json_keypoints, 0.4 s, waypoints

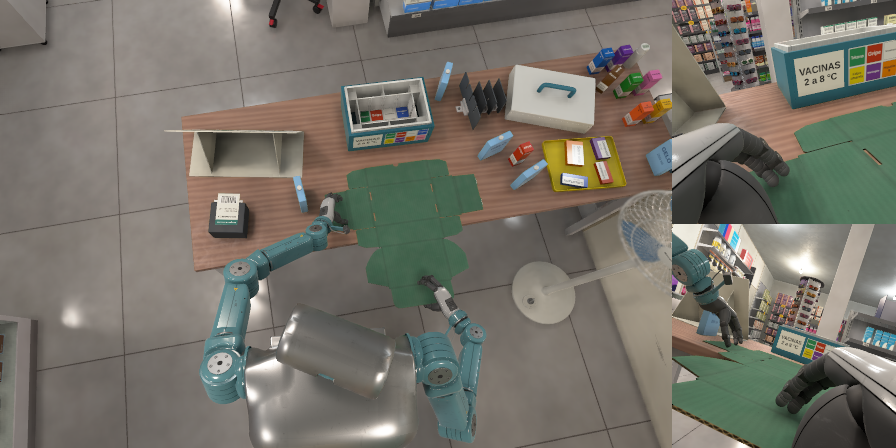R 268 -329 784, 41 52 -75, 86 6 50, 57, tips 14 10 124, 21 80 125, 5 84 125. L 579 -77 800, 16 -51 -84, -98 -19 -7, 70, tips 16 -4 125, 21 -89 125, 4 -88 125. Base. Camera 73 -11 2278, 29 -3 -96, -8 -100 0
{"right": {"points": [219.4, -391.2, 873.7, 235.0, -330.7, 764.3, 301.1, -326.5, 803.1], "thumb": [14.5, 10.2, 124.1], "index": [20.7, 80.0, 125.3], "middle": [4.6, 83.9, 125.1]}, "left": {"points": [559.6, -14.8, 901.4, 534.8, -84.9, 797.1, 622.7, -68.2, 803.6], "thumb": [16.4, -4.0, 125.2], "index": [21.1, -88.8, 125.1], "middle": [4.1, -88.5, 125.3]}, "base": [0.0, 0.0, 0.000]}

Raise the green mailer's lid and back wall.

{"right": {"points": [229.2, -392.3, 927.8, 240.0, -331.5, 817.4, 309.6, -326.6, 855.7], "thumb": [15.5, 10.3, 124.1], "index": [20.9, 84.3, 125.3], "middle": [4.3, 83.6, 124.6]}, "left": {"points": [557.8, -15.8, 887.2, 542.6, -83.2, 782.9, 611.6, -69.9, 788.1], "thumb": [15.6, -19.5, 124.8], "index": [21.1, -77.4, 125.7], "middle": [4.3, -83.4, 124.8]}}
